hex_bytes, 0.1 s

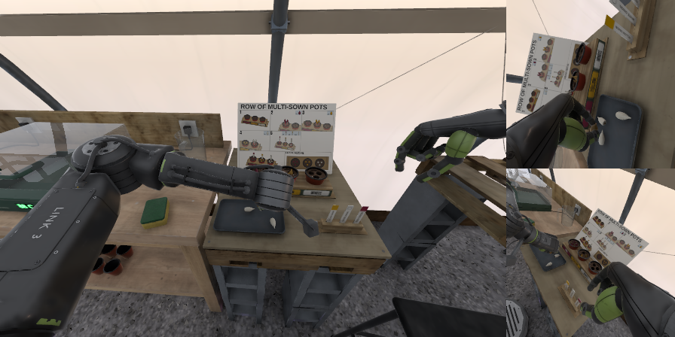R 324 206 276, -24 97 -11, -44 -1 90, 12, tips 15 28 125, 15 66 125, 6 44 74, -10 40 66, -21 39 59. L 32 388 352, -39 88 27, -58 -1 -81, 1, tips 15 -35 124, 16 -59 126, 7 -44 69, -10 -41 61, -21 -40 56. Base. Camera 461, 0 58 81, 100 0 0

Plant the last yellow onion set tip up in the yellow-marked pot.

800800800800800800DF58008008008008008008008008008008008008008008007D278E7B97F18D97E1FFF800800800800800800800800800800800800800800800800800800
